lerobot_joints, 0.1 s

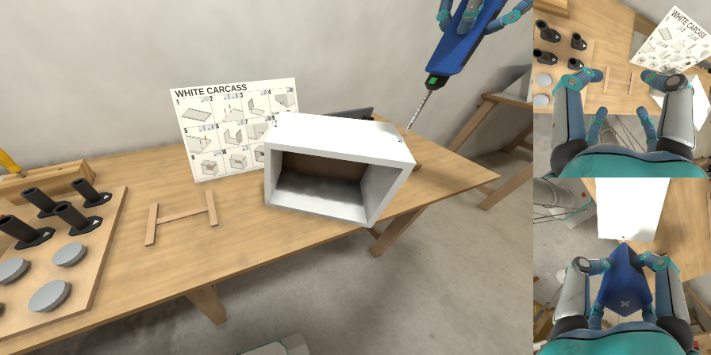R joints 64 86 -51 109 100 -95 110, 410 -399 421, 1 2 -100, 34 -94 -2, 34, tips 0 -23 122, 27 0 122, 0 25 122, -21 0 122. L joints 91 86 -95 127 -109 44 47, 468 278 385, 52 -24 -82, 75 -33 57, 70, tips 0 41 123, 42 0 123, 0 -42 123, -41 0 123. Torso joints 627. Base. Head -15 42. Camera 157 -22 427, 72 -19 -67, -26 -97 0
{"right_j1.pos": 64.2, "right_j2.pos": 86.2, "right_j3.pos": -51.0, "right_j4.pos": 109.2, "right_j5.pos": 100.3, "right_j6.pos": -94.7, "right_j7.pos": 109.7, "right_grip.pos": 27, "right_thumb_x.pos": 0.0, "right_thumb_y.pos": -22.6, "right_thumb_z.pos": 122.1, "right_index_x.pos": 26.7, "right_index_y.pos": 0.0, "right_index_z.pos": 122.0, "right_middle_x.pos": 0.0, "right_middle_y.pos": 25.2, "right_middle_z.pos": 122.0, "right_ring_x.pos": -21.2, "right_ring_y.pos": 0.0, "right_ring_z.pos": 121.6, "left_j1.pos": 90.8, "left_j2.pos": 85.7, "left_j3.pos": -94.7, "left_j4.pos": 127.1, "left_j5.pos": -108.9, "left_j6.pos": 44.5, "left_j7.pos": 47.4, "left_grip.pos": 55, "left_thumb_x.pos": 0.0, "left_thumb_y.pos": 41.4, "left_thumb_z.pos": 123.1, "left_index_x.pos": 41.7, "left_index_y.pos": 0.0, "left_index_z.pos": 122.9, "left_middle_x.pos": 0.0, "left_middle_y.pos": -41.8, "left_middle_z.pos": 123.1, "left_ring_x.pos": -41.3, "left_ring_y.pos": 0.0, "left_ring_z.pos": 123.1, "t1.pos": 626.5, "forward.pos": 0.0, "left.pos": 0.0, "turn_left.pos": 0.0, "pan.pos": -15.0, "tilt.pos": 42.0}

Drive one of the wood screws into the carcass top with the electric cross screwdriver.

{"right_j1.pos": 63.8, "right_j2.pos": 86.1, "right_j3.pos": -51.1, "right_j4.pos": 109.4, "right_j5.pos": 100.0, "right_j6.pos": -94.3, "right_j7.pos": 109.7, "right_grip.pos": 16, "right_thumb_x.pos": 0.0, "right_thumb_y.pos": 14.5, "right_thumb_z.pos": 93.1, "right_index_x.pos": -21.2, "right_index_y.pos": 2.0, "right_index_z.pos": 74.1, "right_middle_x.pos": -2.0, "right_middle_y.pos": -23.8, "right_middle_z.pos": 71.0, "right_ring_x.pos": 24.8, "right_ring_y.pos": 2.0, "right_ring_z.pos": 74.6, "left_j1.pos": 90.8, "left_j2.pos": 85.8, "left_j3.pos": -94.7, "left_j4.pos": 127.2, "left_j5.pos": -108.9, "left_j6.pos": 44.5, "left_j7.pos": 47.3, "left_grip.pos": 56, "left_thumb_x.pos": 0.0, "left_thumb_y.pos": 41.4, "left_thumb_z.pos": 123.3, "left_index_x.pos": 42.0, "left_index_y.pos": 0.0, "left_index_z.pos": 122.9, "left_middle_x.pos": 0.0, "left_middle_y.pos": -42.1, "left_middle_z.pos": 123.1, "left_ring_x.pos": -41.6, "left_ring_y.pos": 0.0, "left_ring_z.pos": 123.1, "t1.pos": 626.6, "forward.pos": -0.2, "left.pos": 0.0, "turn_left.pos": 0.0, "pan.pos": -14.8, "tilt.pos": 42.0}
